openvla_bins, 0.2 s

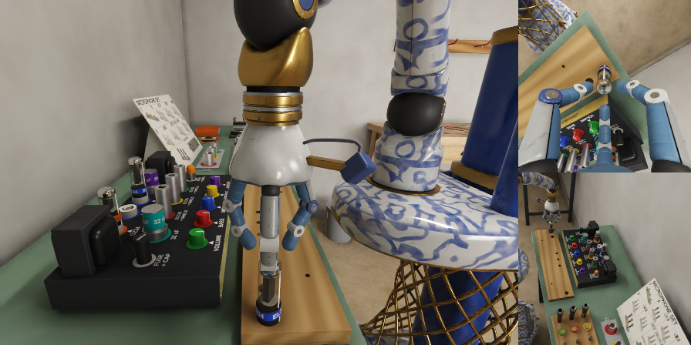R 12 89 315, -1 95 33, -89 14 -44, 39, tips 0 -28 147, 24 14 146, -23 14 146. Base. Camera 318, 1 -95 -32

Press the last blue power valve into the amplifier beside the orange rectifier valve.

129 136 131 128 128 128 70 128 128 128 128 128 128 128 128 128 128 128 128
